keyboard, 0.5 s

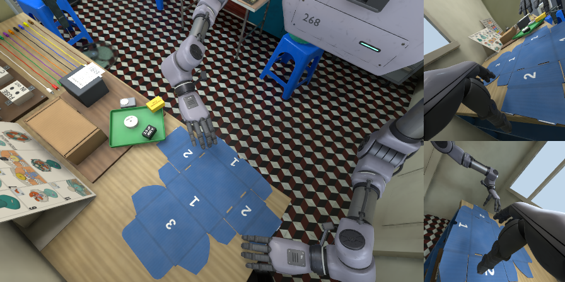R 10 597 329, 19 91 -38, 40 -42 -81, 96, tips 15 -12 123, 26 105 124, 5 106 125, -16 106 122, -40 102 103. L 187 657 -6, -34 94 5, 93 34 -13, 96, tips 15 12 123, 26 -105 124, 5 -106 125, -16 -106 122, -40 -102 103. Base. Camera 1506, 5 89 45, 100 -6 0

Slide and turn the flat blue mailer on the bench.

L> x46 thumb 60 -96 -37 index 5 -36 -25 middle 0 -40 -15 ring -3 -32 -17 little -3 -12 -9
